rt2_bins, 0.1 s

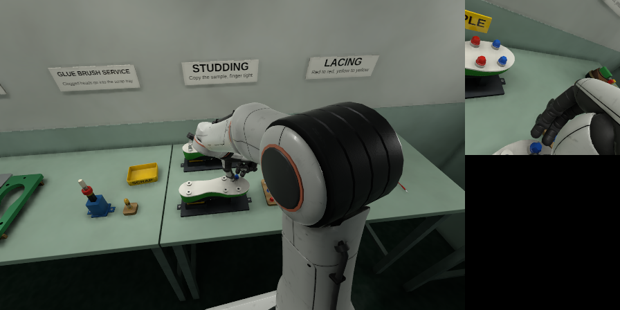R 583 -6 143, -2 0 -100, 57 -82 -1, 22, tips 22 45 177, 33 88 178, 8 88 178, -14 57 94, -30 56 84. Base. Camera 23 138 761, 73 -17 -67, -22 -97 0

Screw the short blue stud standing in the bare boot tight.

0 128 128 128 128 127 155 213 128 128 128 128 128 128 128 128 128 128 128 128 128 128 128 128 128 128
